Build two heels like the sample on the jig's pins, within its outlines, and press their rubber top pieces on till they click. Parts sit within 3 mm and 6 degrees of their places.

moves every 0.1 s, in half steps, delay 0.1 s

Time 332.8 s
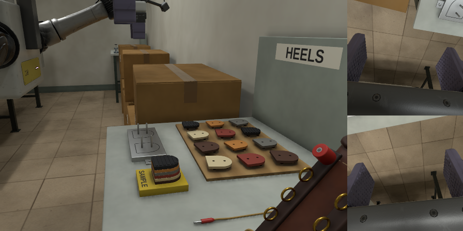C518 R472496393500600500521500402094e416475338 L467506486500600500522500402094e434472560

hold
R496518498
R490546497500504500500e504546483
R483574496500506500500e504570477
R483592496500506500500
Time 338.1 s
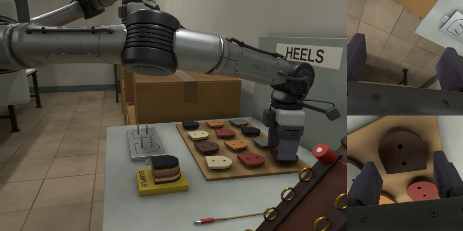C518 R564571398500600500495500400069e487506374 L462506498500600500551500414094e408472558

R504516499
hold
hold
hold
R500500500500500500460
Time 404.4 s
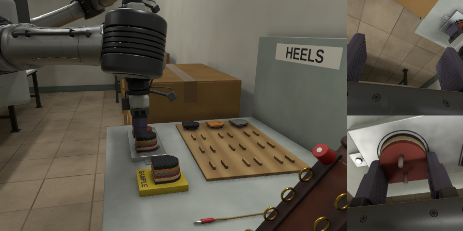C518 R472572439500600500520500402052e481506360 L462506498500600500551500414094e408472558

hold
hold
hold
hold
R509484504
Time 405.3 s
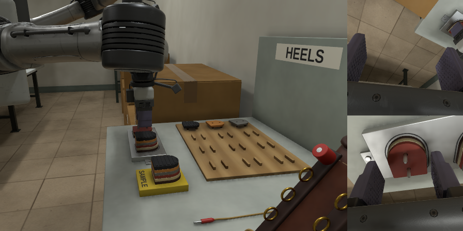C518 R477565441500600500521500402063e481504361 L462506498500600500551500414094e408472558

R600482531500492500500
R600492531500492500500
R600498531500492500500
R602504532500492500500e520498551
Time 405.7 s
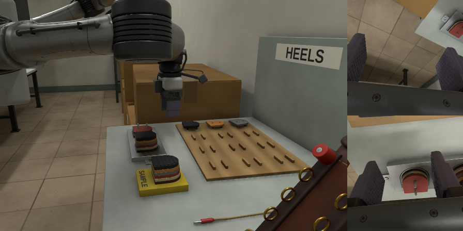C518 R497560447500600500527500404063e484501368 L462506498500600500551500414094e408472558

R604508532500492500500e521500558
R602510532500492498500e520504561
R602514532500492498500
R600516531500492498500
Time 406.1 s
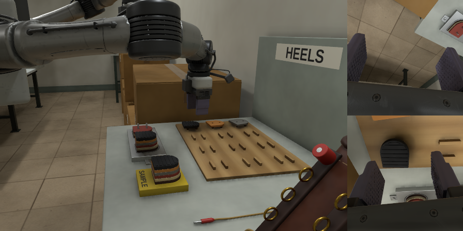C518 R519561454499600500532500405063e489501380 L462506498500600500551500414094e408472558

R599518533500492498500
R592520530500492498500
R581518525500492500500
R554514516500494500500
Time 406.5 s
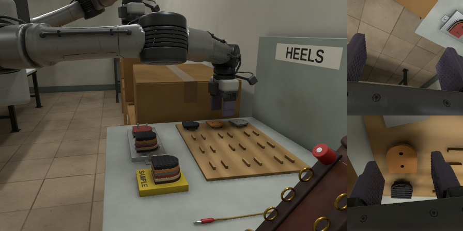C518 R540565461499600500538501407063e492505396 L462506498500600500551500414094e408472558

R523508507
hold
R500502500498500498500
R500502500
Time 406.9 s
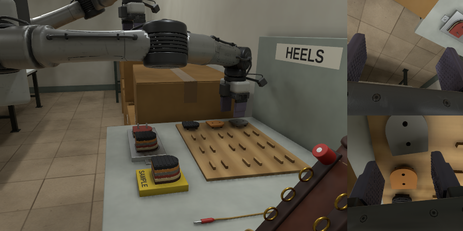C518 R547566463499600500540501409063e492508403 L462506498500600500551500414094e408472558

hold
R506506499
R515516499500502500500e500502518
R520524500500504500500e501508525
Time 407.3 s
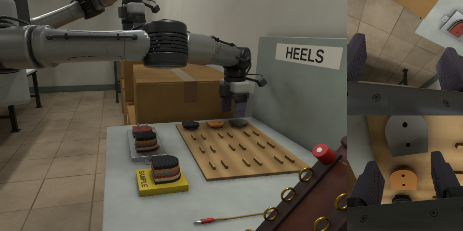C518 R547567463500600500540500409063e492508404 L462506498500600500551500414094e408472558

R522524501
R518526502500502500500
R512526501
R506520501
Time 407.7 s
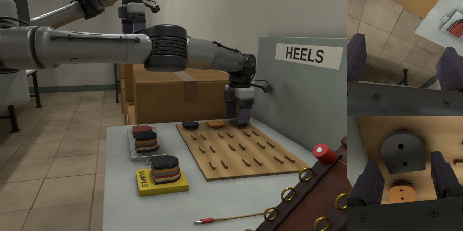C518 R552572463500600500538500408063e492511409 L462506498500600500551500414094e408472558

hold
hold
R500500500500500500460
R500500500500500500460
R500500500500500500460
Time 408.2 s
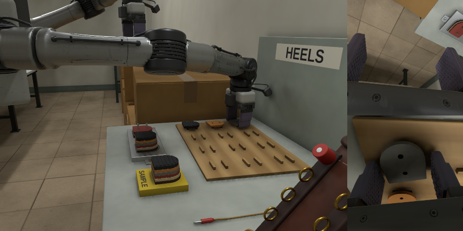C518 R553574463500600500538500408063e492513410 L462506498500600500551500414094e408472558

hold
R500500500500500500460
R500500500500500500490
R498500500500500500490
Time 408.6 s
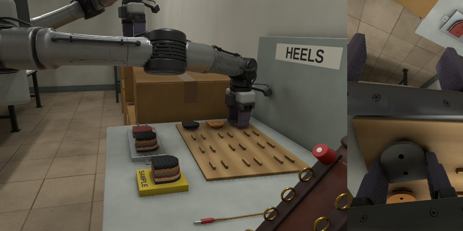C518 R553574463500600500538500408050e492513410 L462506498500600500551500414094e408472558

R487484495500500500490
R466462489
R441452481500502500500
R416456474500504500500
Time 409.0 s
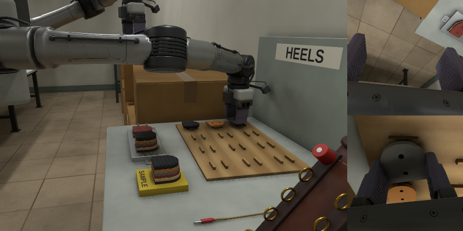C518 R549571462500600500538500408050e492510405 L462506498500600500551500414094e408472558

R400466469500506500500e489462408
R394474469500508502500
R394480469500508502500
R394484469502506502500
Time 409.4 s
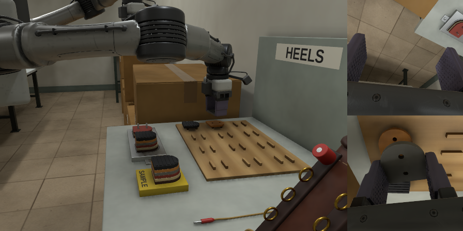C518 R530563456501600500534499406050e490502386 L462506498500600500551500414094e408473558

R394490469502506502500
R393496467500508502500e480490442
R393498467500508502500
R392500469500508502500
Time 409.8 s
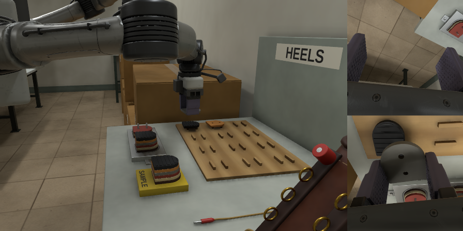C518 R507561449501600500529500404050e486501372 L462506498500600500551500414094e408473558

R392508469500506502500
R392512469500506502500
R402518471500508500500
R416522474500508500500e490504481
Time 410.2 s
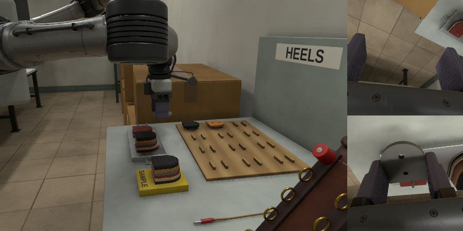C518 R484562443500600500525500403050e482502362 L462506498500600500551500414094e408472558

R443518482e494502491
R475508493500502502500e498502498
R496502499e500504500
hold
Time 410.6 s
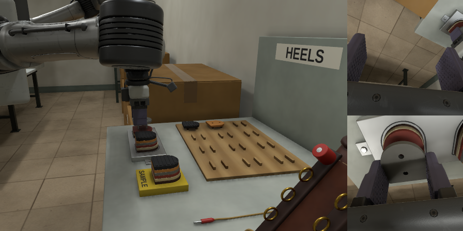C518 R472565439500600500521500402050e481503359 L462506498500600500551500414094e408472558

hold
hold
R500502500
R500506502
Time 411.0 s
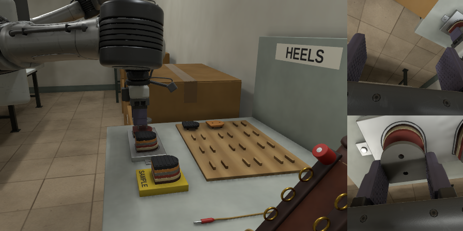C518 R472565439500600500521500402050e481503359 L462506498500600500551500414094e408472558

R500510502
R500512500
R498512498
R500512500
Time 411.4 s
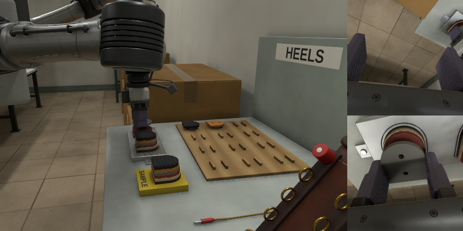C518 R472567439500600500521500402050e481504360 L462506498500600500551500414094e408472558

R500512500
R500512500
R500512500
hold
